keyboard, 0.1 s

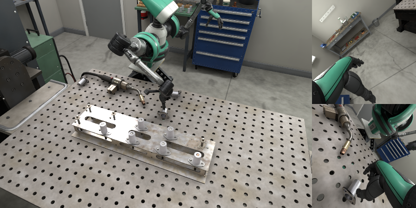R 45 845 1003, 8 100 0, -8 0 100, 33, tips 16 14 124, 15 80 126, 6 44 74, -9 41 66, -21 39 59. L 476 686 1807, 0 100 0, -92 0 40, 96, tips 15 12 123, 21 -106 124, 4 -106 125, -13 -107 122, -28 -104 102. Base. Camera 916, 0 64 77, 100 0 0

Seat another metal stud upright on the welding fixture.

R> r5 x1
